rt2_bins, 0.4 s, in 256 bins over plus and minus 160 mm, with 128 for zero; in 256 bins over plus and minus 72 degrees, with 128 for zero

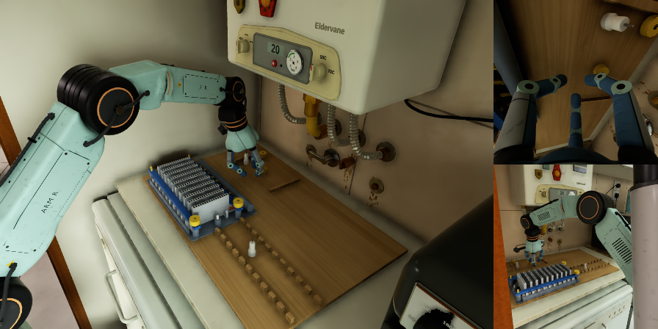R 614 138 47, 25 -12 -96, 87 -40 27, 32, tips 0 -24 147, 21 12 146, -20 12 147. Base. Camera 118 -526 580, 50 69 -53, 82 -58 1

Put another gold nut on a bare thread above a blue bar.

0 159 140 123 120 143 188 198 128 128 128 128 128 128 128 128 128 128 128 128
